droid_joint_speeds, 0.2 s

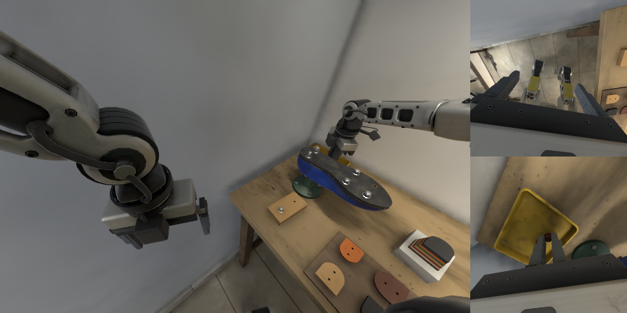R joints 94 57 -120 61 -74 68 -73, 496 -479 53, -1 0 -100, -96 27 1, 13. L joints 153 3 -139 133 -37 33 -111, 271 68 182, 0 0 -100, 0 -100 0, 110. Torso joints 412. Base. Camera 122 -17 492, 72 -15 -67, -21 -98 0

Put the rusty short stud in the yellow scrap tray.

[-0.21, -0.08, 0.02, -0.13, 0.04, -0.15, -0.05, 1.00, 0.00, 0.00, 0.00, 0.00, 0.00, 0.00, 0.00, 0.00, 0.000, 0.000, 0.000, 0.00]
